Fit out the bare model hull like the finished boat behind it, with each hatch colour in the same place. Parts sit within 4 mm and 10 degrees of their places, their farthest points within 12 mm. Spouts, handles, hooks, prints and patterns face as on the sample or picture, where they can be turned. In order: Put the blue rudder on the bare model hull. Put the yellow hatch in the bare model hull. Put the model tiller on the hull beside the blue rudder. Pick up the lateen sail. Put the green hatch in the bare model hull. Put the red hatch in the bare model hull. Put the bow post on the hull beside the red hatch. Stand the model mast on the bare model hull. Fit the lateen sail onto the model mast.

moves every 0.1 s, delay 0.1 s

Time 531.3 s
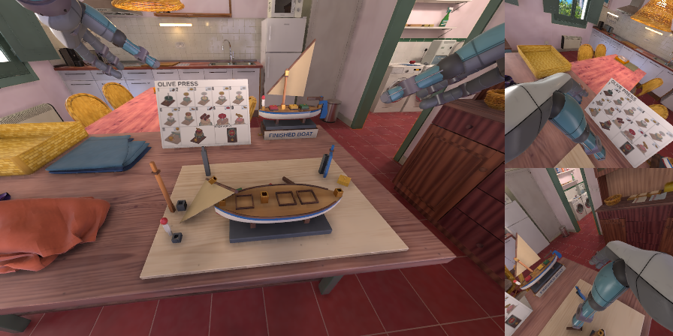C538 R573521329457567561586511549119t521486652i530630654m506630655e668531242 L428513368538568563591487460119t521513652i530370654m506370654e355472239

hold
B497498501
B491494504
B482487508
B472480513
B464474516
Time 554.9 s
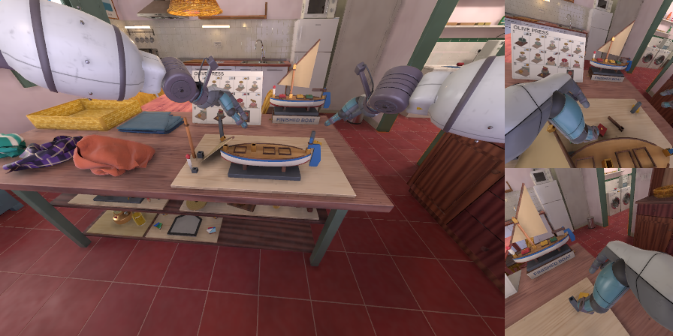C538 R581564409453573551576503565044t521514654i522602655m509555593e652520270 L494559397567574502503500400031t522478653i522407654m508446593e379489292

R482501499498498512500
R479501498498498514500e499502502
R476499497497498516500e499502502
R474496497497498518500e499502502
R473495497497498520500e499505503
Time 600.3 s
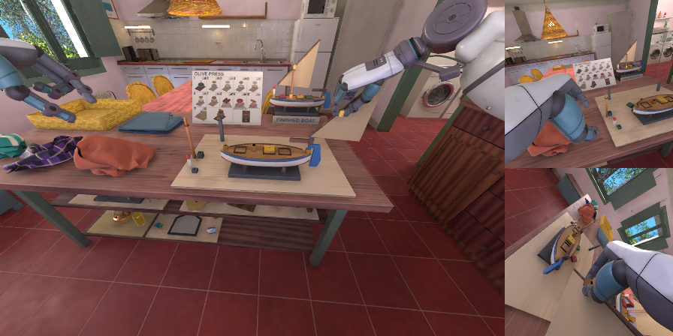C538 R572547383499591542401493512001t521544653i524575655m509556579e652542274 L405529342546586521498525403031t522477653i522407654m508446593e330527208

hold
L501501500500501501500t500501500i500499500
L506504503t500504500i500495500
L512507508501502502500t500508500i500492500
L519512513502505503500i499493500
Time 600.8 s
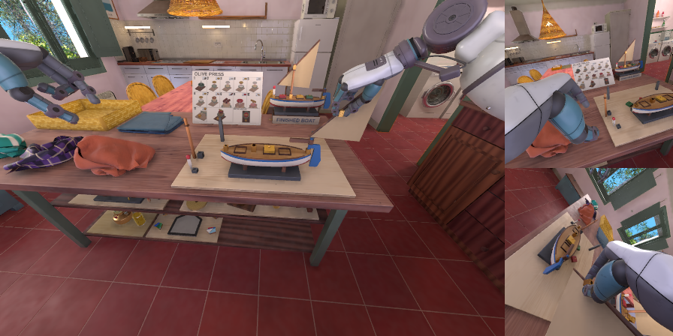C538 R572547383499591542401493512001t521544653i524575655m509556579e652542274 L407530343546587521496525403034t521480653i522404654m508446593e330528210

Rt502507498 L526516518502507505500t500505500
L534521523503510507500
L540524526504512509500i500499500
L542526527504513510500
L542525527504514510500e517535560
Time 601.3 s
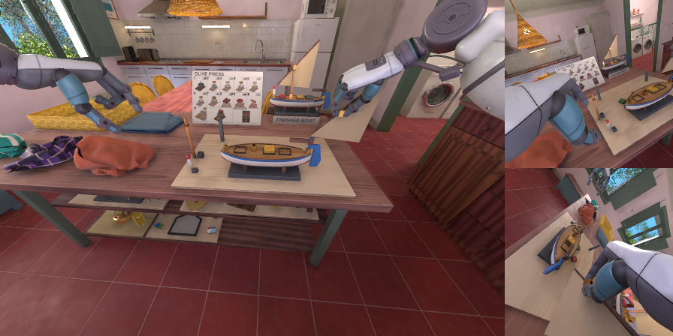C538 R572547383499591542401493513001t522544653i524574655m509556579e652542274 L423541354538591518477528407043t522486653i521399654m508446593e331541232

L540525526505515511500
L540523525506515511500
L538523524505515511500
L538523523505515511500
L537523523505515511500
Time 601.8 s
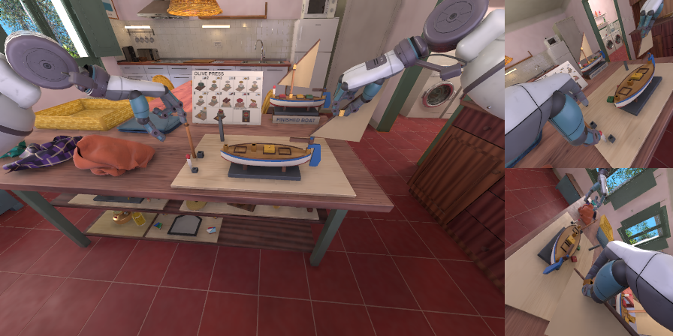C538 R572546383499591542401493513001t522544653i524574655m509556579e652542274 L443553368524596517447528420044t521486653i521398654m508446593e342557262

L537523523505515511500
L537523523505515511500e529510538
L537523523505515511500
L538525523505515510500
L539526524506515510500
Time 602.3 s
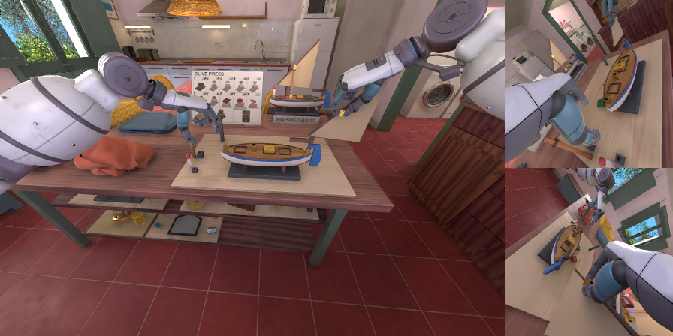C538 R572546383499591542401493512001t522544653i524574655m509556579e652542274 L462566381510597521422520441044t521486653i521398654m508446593e358565284

L540527525505514511500
L540528525505514510500
L538526523505512509500
L533524521504510507500
L527521517503508506500e525502517
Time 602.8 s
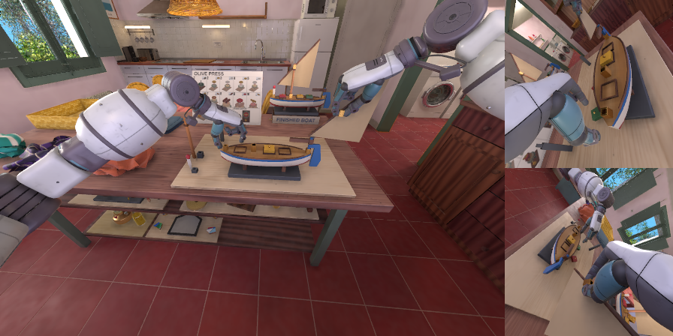C538 R572546383499591542401493512001t522544653i524574655m509556579e652542274 L484582395497596528406508466044t521486653i521398654m508446593e381570304

L521519513502506504500
L513515507502503502500
L506512503501502501500
L501506501
hold
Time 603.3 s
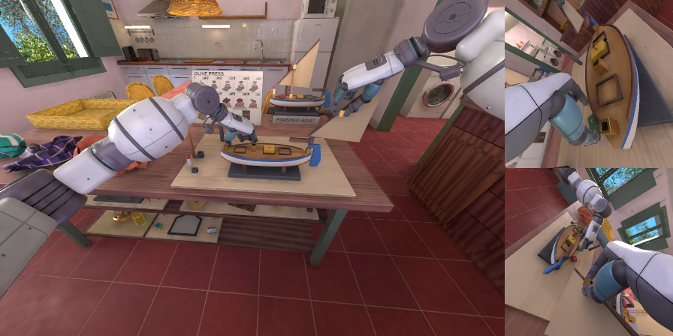C538 R572546383499591542401493512001t522544653i524574655m509556579e652542274 L490589400495595530404504472044t521486653i521398654m508446593e387572308

hold
hold
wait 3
L500504501t500496500i500504500
L499508503500499500500t500492500i500507500
L499511504t500489500i501510500
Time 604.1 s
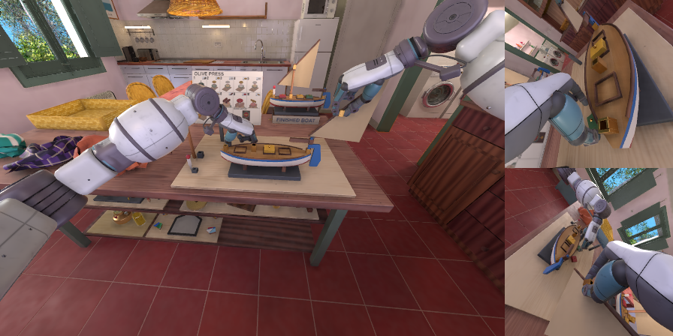C538 R572546383499591542401493512001t522544653i524574655m509556579e652542274 L490590400495595530404504472041t522484653i521400654m508446593e387572308

L499511504t500489500i501511500
L499509503t500490500i501511500
L499506502t500502500i500501500
L500503501t501493499i501508499m500500498
Lt500501500i500501500m501500500
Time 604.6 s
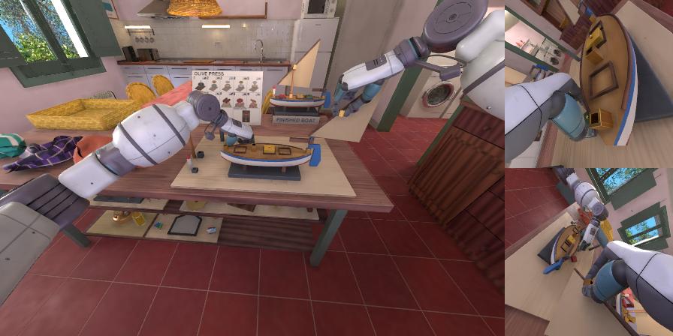C538 R572546383499591542401493512001t522544653i524574655m509556579e652542274 L489595402495595530404504471024t521473653i522412655m508446593e387574307

Lt500497500i500503500m500500501
Li500499500m500500501
Lt501489498i502511498m500500498
Lt501484497i502515497m500501496
Lt501486497
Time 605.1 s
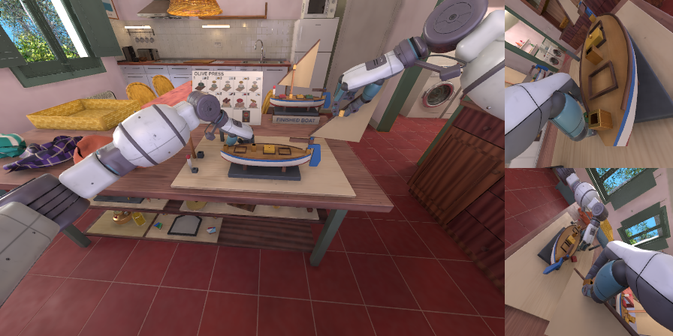C538 R572546383499591542401493512001t522544653i524574655m509556579e652542274 L489595402495595530404504471017t522469653i523417654m509446592e388575307

Lt501486497m500500496
Lt501488497i501511497m500500496
Lt501489498i501510498m500500496
Rt500507499i501493498 L500499501t501491498i501508498m500500496
L500496502t501492499m500500496
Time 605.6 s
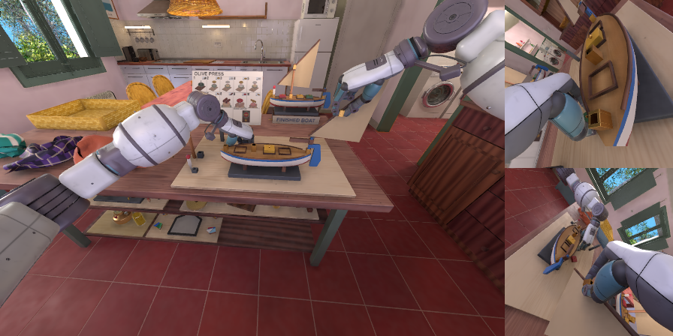C538 R572546383499591542401493512001t522544653i524574655m509556579e652542274 L489595402495595530404504471016t521469653i523417654m509446585e388575307

L500491503500499500500t501493499i501507499m500500496
L501483504500497500500m500500496
L502477506500495500500i501506499m500499497
L504473505500491500500t500494499
L507470503500487500500t500496499i500504499m500498499e507482509
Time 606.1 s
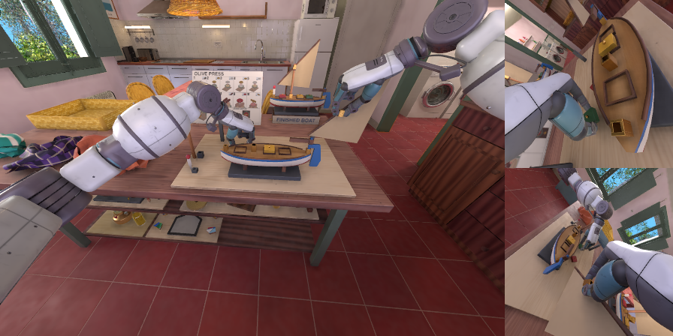C538 R572546383499591542401493512001t522544653i524574655m509556579e652542274 L490585404493595530407504464017t522469653i523417655m509445579e390570310

L512469498501484500500m500499501
L515470494501483500500t500497499i500503499m500500502
L517474491500482500500t500496499m500501503
L518477489500481501500t501493499i501506499m500500501
L519481486500481501500t501490498i502510498
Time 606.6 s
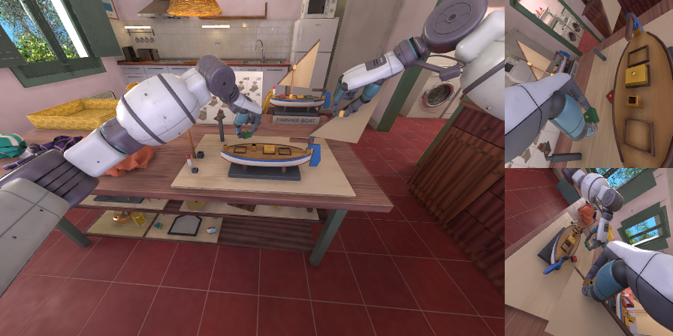C538 R572546383499591542401493512001t522544653i524574655m509556579e652542274 L497571401484595526423504436018t521469653i523417654m509445582e396562316

L519483485500482500500t501485497i502515496m500499499
L520485484500482500500t501486497i502514496m500500498e520487511
L520488483500482501500i502513497m500500498e524486512
L521490482500482501500t501487497i502512497e527488512
L522492481500482500500t501488498i501511498e528490511
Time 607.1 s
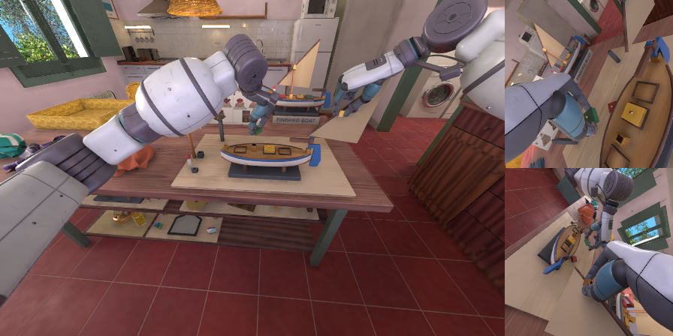C538 R572546383499591542401493512001t522544653i524574655m509556579e652542274 L506564393477595519446504416017t521469653i523418654m509445579e405557320

L522493480500481500500t501489498
L522494480500482501500i501510498
L524498479500483501500t501492499i501509498e533487510
L524500479500484501500t501494499i501506498e527478508
L522502481500486500500t501496499i501504499e524474507
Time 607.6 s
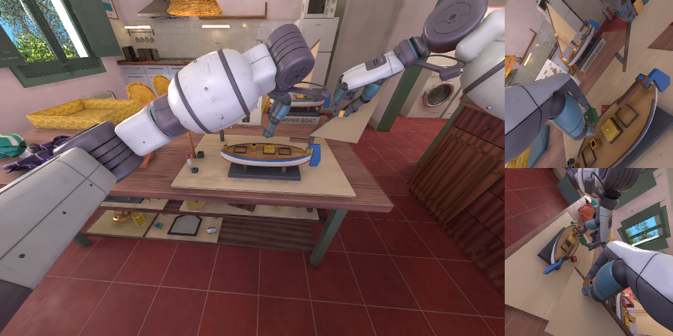C538 R572547383499591542401493512001t522544653i524574655m509556579e652542274 L519562381471595510479504402018t521469653i523417655m509445579e423549327

L519505483499488500500t500497499i500503499m500500502e520476505
L515511488499490500500t500496499m500500503e515481503
L512514493500493500500t501492499i501507499e512484502
L507514497t501488498i502511498m500500499e506489501
L504510499t501487497i502512497e501492500
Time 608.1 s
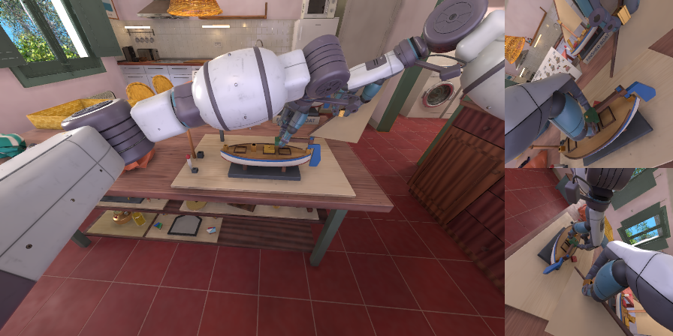C538 R572546383499591542401493512001t522544653i524574655m509556579e652542274 L526566375470595505495504400018t522469653i523417655m509445582e430540328

L502504500t501489498m500500498e500495500
Lt501492498i501509498
Lt500493499i500507499m500500499
Lt500493499
Lt500494499i501506499
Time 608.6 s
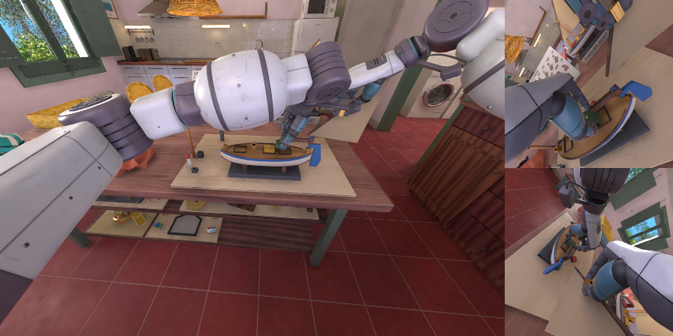C538 R572546383499591542401493512001t522544653i524574655m509556579e652542274 L527568375470595505495504400018t521469653i523417655m509445579e430538328

Lt501495499i501505499m500500501
Lt501496499i501504499m500500503
Lt500497499i500503499m500501504
Lt500498500m500501505
Lt500497500m500501504
Lt500493499i501506499
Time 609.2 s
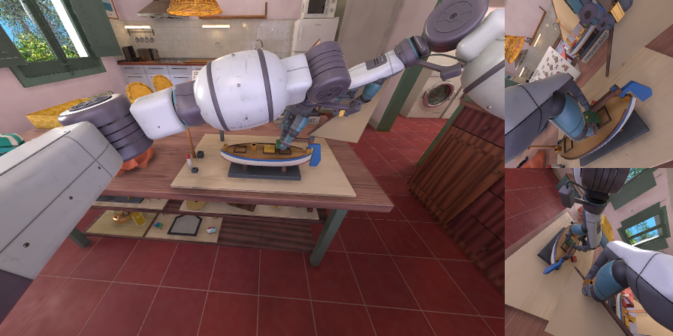C538 R572546383499591542401493512001t522544653i524574655m509556579e652542274 L527568375470595505495503400018t521470653i523417655m509446583e430538328

L503503499t501491498i501508498m500499498e503496500
L507506499t501492499i501507499m500500497e504491500
L508506499501500501500t501494499i501506499m500500497e505490500
L507505499m500499498e507493501
L504503500t500496499i500505499m500499499e502494500
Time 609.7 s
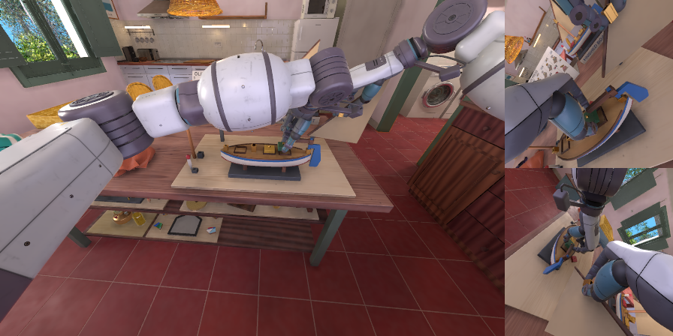C538 R572547383499591542401493512001t522544653i524574655m509556579e652542274 L529571375470595505494504400017t521469653i523417655m509446583e432536329

Lt500497499i500504499m500500501e501498500
Li500503499m500501503
Lt500498500m500501504
Lt500495499i500504499
Lt500492499i501508499m500499500
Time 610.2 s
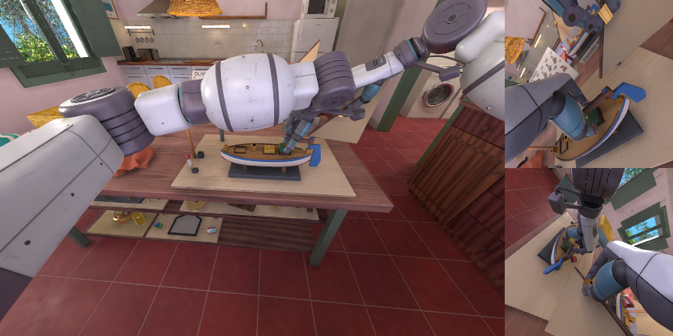C538 R572547383499591542401493512001t522544653i524574655m509556579e652542274 L530571375469595506495504400018t521470653i523417654m509446585e432535329

Rt500508497 Lt501489498i502510498m500499497
Lm500500496
Lt501492498i501508498m500500496
Lt500494499i500506499m500499497
Lt501496499i500504499m500499500
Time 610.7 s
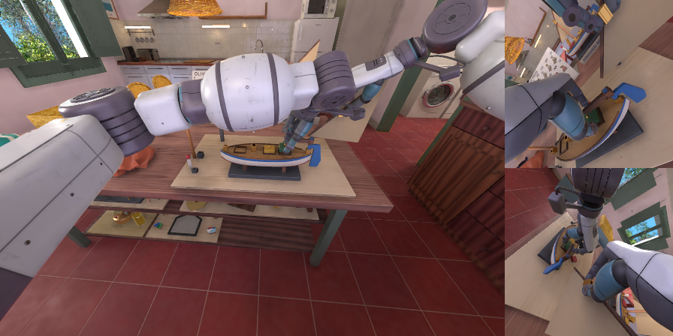C538 R572547383499591542401493512001t521544653i524574655m509556579e652542274 L530571375469595506495504400017t521469653i523417655m509445581e432535329

L501501500501499500500m500500503e501495500
L501502500501498500500t500497500i500503500m500501504e503491500
L501502500501498500500m500501504e501487499
L501501500501499500500t500494499i501506499m500500502e500488499
L500501500t501495499i501505498e499489499
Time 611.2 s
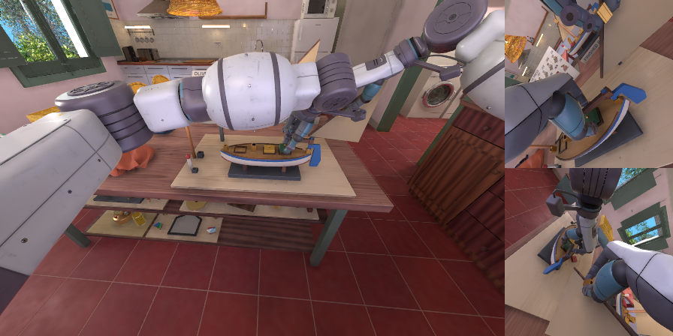C538 R572547383499591542401493512001t521544653i524574655m509556579e652542274 L531572375469595506497505400018t521470653i523416655m509446584e433532328

L500503499t501497499i501504499e499490499
L500503500i500503499m500500501e501489499
L500503500t500496499i500504499m500500502e500491499
L499502500t500493499i500506499m499500500
L499502500500500500500t500490498i501508498m500500497
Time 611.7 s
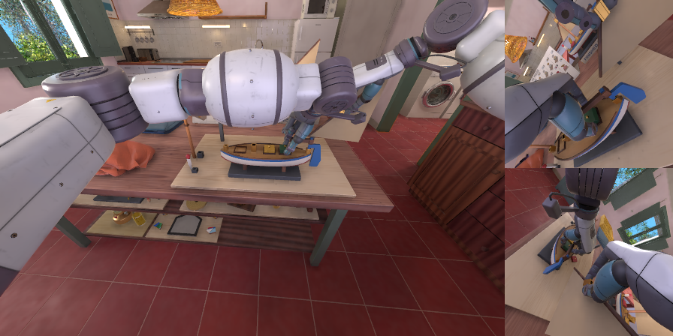C538 R572546383499591542401493512001t521544653i524574655m509556579e652542274 L531573375469595507497506400018t522470653i523417655m509445586e433526328

L500502500t501489498i502510498
Lt501491498i501509498m500500496
Lm500500496
Lt501492499i501508499m500499497
Lm500499498
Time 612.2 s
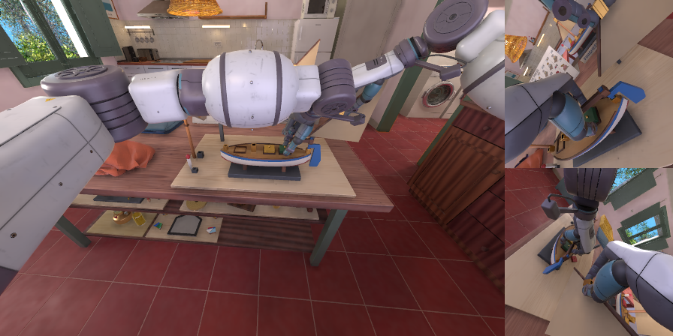C538 R572546383499591542401493512001t521544653i524574655m509556579e652542274 L531574375469595507497506400017t521469653i523417655m509445581e433526328

Li501507498
Lt501494499i501506498
Lt501499500i500500499m500501503
Lt500499500
Lt500499500i500501500m500500501
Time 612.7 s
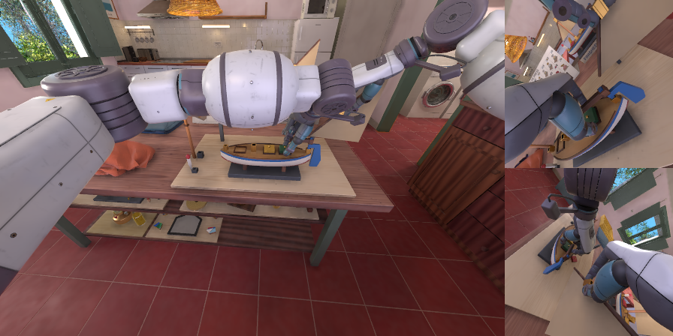C538 R572546383499591542401493512001t521544653i524574655m509556579e652542274 L531574375469595507497506400018t521469653i523416654m509445581e433526328

Lt500500499i500501500m500499498
Lt500501500
Li500499500
Lt500501500
Lt500503500i499497500
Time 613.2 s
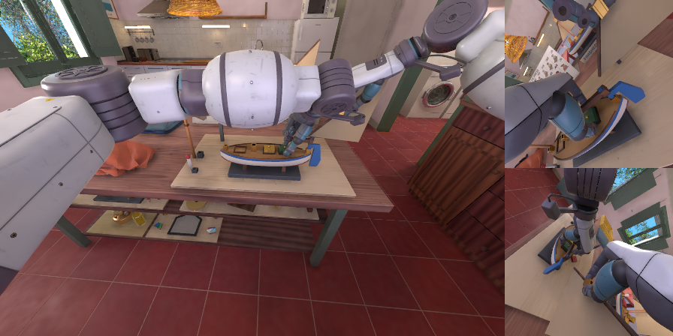C538 R572546383499591542401493512001t521544653i524574655m509556579e652542274 L531574375469595507497506400020t521471653i523416655m509444580e433526328

Lt500507500i499494500m500501504
Li499494500m500501508
Lt501504500m500502509
Lt501502500m500500507
Lm500500505
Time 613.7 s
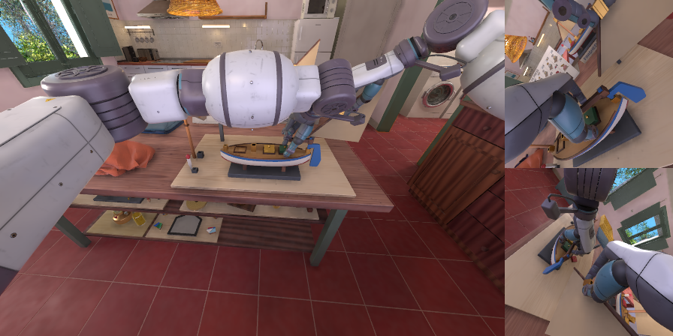C538 R572546383499591542401493512001t521544653i524574655m509556579e652542274 L531574375469595507497506400029t521477653i522409655m509446587e433526328

hold
Lm500500503
L500499500t501502500i500498500m500500503
L500494500t501506500i500495500
L500488500500500499500t501509500i500492500
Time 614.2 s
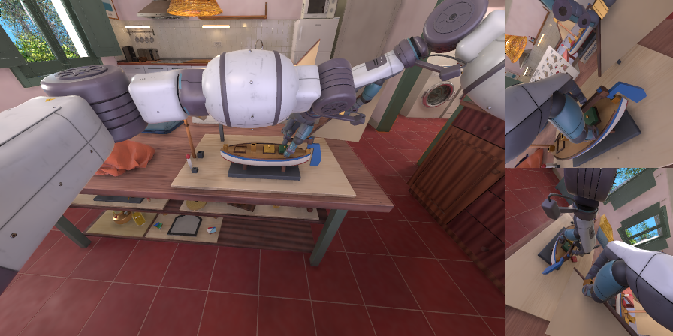C538 R572546383499591542401493512001t521544653i524574655m509556579e652542274 L531573375469595507497506400030t521477653i522408655m509446593e433526328

L498479502499502498500t500507500i500492500m500499500
L495473507498506496500m500500499e484489496
L488476517496510493500
L482483526495513491500
L479493531495514490500
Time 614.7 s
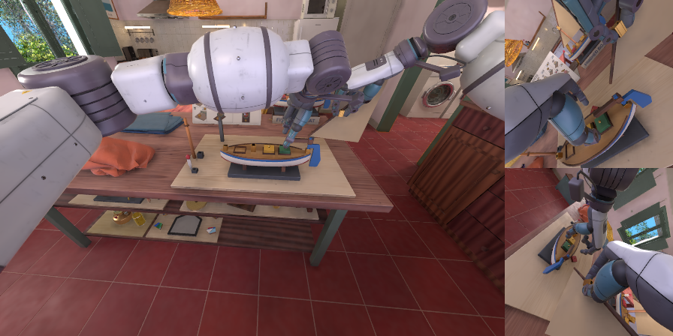C538 R572547383499591542401493512001t521544653i524574655m509556579e652542274 L529563378475597506489503401043t522486653i522399655m509446593e426523327

L480497532495514489500
L481501530494514489500
L481503529494515489500e472517493
L482507528495515489500e477519494
L482510527495515489500
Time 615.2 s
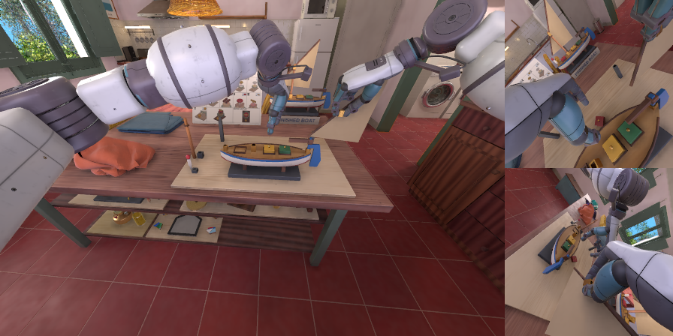C538 R572547383499591542401493512001t521544653i524574655m509556579e652542274 L520561393494600500463498407043t522486653i522398655m509446593e410531323

L484516525495514489500
L485520524495514489500
L489526519495514490500
L492530514495514490500
L497532507495513490500
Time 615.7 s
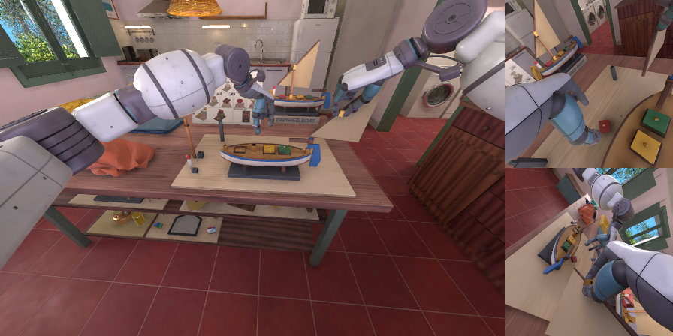C538 R572547383499591542401493512001t521544653i524574655m509556579e652542274 L512570406511599490440499420043t522486653i522398655m509446593e404544321

L499532502495512492500
L502529499496509493500e502523498
L504525497497507495500e502518498
Rt502508498 L503519497499505497500e502513499
L503512497
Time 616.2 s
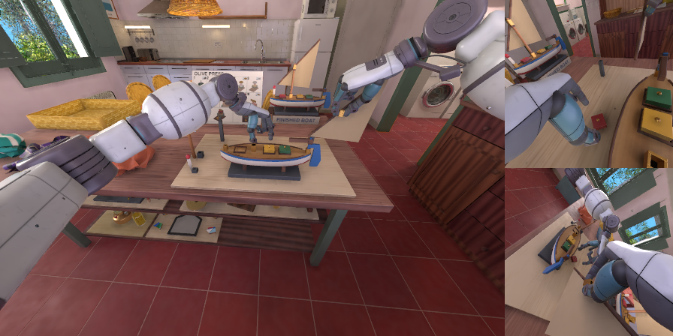C538 R572546383499591542401493512001t521544653i524574655m509556579e652542274 L512585406522595479425503434043t522486653i522398655m509446593e405558320

L501506498499500499500
hold
L500500500500500500500
hold
hold
hold
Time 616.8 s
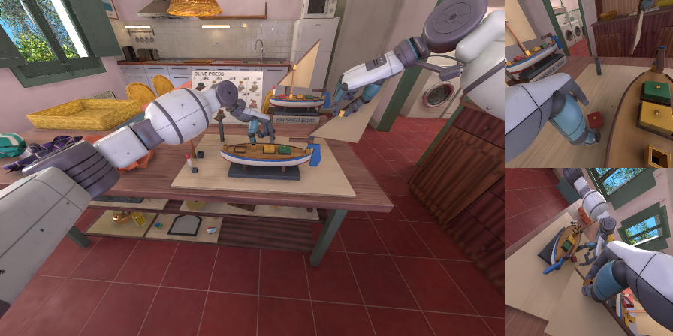C538 R572546383499591542401493512001t522544653i524574655m509556579e652542274 L513588406523595478424504435043t522486653i522398655m509446593e405561320

hold
L501504499t500495500i500503500
L503508498500501501500t500491500i500507500
L504511498t500489500i500510500
L504511498t500489500i501511500
L503510498t500490500i501511500
L502506498t500499500i500504500
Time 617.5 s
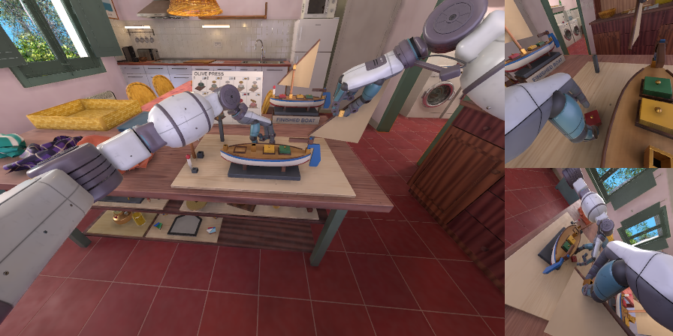C538 R572546383499591542401493512001t522544653i524574655m509556579e652542274 L515593405522595478423503436025t522473653i522410655m509446593e406563320

L500503499t501488497i502514497m500500497
Lt500501500i500502500m500499500
L500500500i500498500m500500501
Lt500490498i501510498m499500500
Lt502475494i504525493m500501496
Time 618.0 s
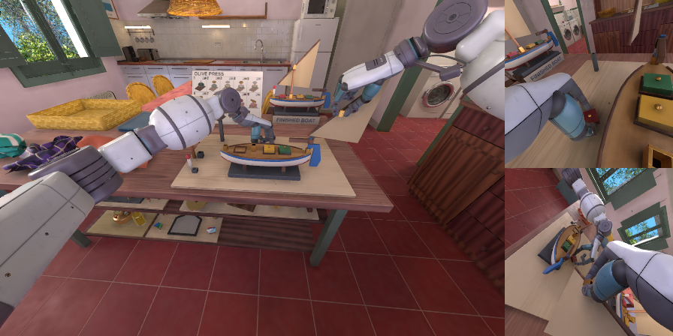C538 R572546383499591542401493512001t522544653i524574655m509556579e652542274 L515594404522595478423503436020t522471653i523415654m509446593e406563320

Lt503469490i505531489
Rt500508498 Lt502473492i504526491m500500496
Lt502476493i503522493m500500496
Lt502481495i503518495m500500496
Lt502485497i502514497m500500496
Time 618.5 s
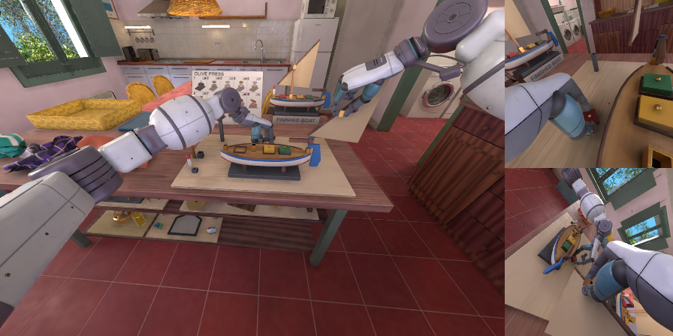C538 R572546383499591542401493512001t522544653i524575655m509556579e652542274 L515594405522595478423503436015t521467653i523419654m509446586e406563320

L500500500t501491498i501509498m500500496
L500496500t501493499i501507499m500500496
L500491500t501495499i501505499m500500497
L499484501500499500500t500497499i500504499m500499498
L496478502500497500500t500498500i500503500m500499501e496486501
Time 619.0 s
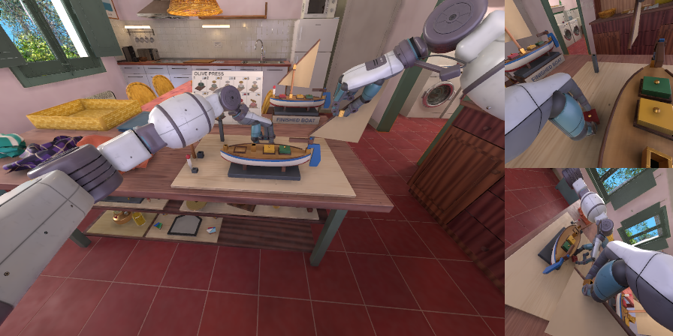C538 R572546383499591542401493512001t522544653i524575655m509556579e652542274 L515591404522595478423503436016t522468653i523417655m509446581e406563320

L491471504500494500500t500499500i500502500m500499503e492483500
L485467505500490500500t500497500m500500504e487481498
L479464506500487500500t500498499m500500504e482479496
L474461507500484500500t500497499i500503499
L471462504500483500500t500497500m500500503
